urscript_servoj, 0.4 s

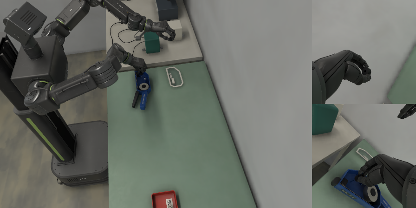R joints 110 1 -115 99 -117 70 -73, 509 90 71, 8 0 -100, 100 1 8, 6, tips 12 29 104, 20 45 106, 5 49 106, -8 36 47, -19 35 43. L joints 121 37 -122 96 27 -29 84, 686 114 251, 63 -10 -77, -69 38 -62, 17, tips 12 -24 104, 20 -54 105, 5 -53 105, -9 -36 47, -18 -35 43. Torso joints 607. Base. Camera 538 -912 1080, 2 60 -80, 99 -12 -6
servoj([1.9150, 0.0190, -2.0034, 1.7219, -2.0465, 1.2255, -1.2783]) # right
rq_move(238) # right
set_thumb([0.012, 0.029, 0.104]) # right
set_index([0.020, 0.045, 0.106]) # right
set_middle([0.005, 0.049, 0.106]) # right
set_ring([-0.008, 0.036, 0.047]) # right
set_little([-0.019, 0.035, 0.043]) # right
servoj([2.1142, 0.6475, -2.1373, 1.6723, 0.4774, -0.5144, 1.4583]) # left
rq_move(201) # left
set_thumb([0.012, -0.024, 0.104]) # left
set_index([0.020, -0.054, 0.105]) # left
set_middle([0.005, -0.053, 0.105]) # left
set_ring([-0.009, -0.036, 0.047]) # left
set_little([-0.018, -0.035, 0.043]) # left
set_torso([0.607])
set_base([0.000, 0.000, 0.0000])

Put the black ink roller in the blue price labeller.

servoj([1.9108, 0.0108, -2.0097, 1.7214, -2.0546, 1.2307, -1.2712]) # right
rq_move(255) # right
set_thumb([0.013, 0.037, 0.102]) # right
set_index([0.019, 0.042, 0.104]) # right
set_middle([0.004, 0.041, 0.102]) # right
set_ring([-0.008, 0.036, 0.048]) # right
set_little([-0.017, 0.033, 0.044]) # right
rq_move(248) # left
set_thumb([0.013, -0.038, 0.100]) # left
set_index([0.019, -0.047, 0.103]) # left
set_middle([0.005, -0.046, 0.102]) # left
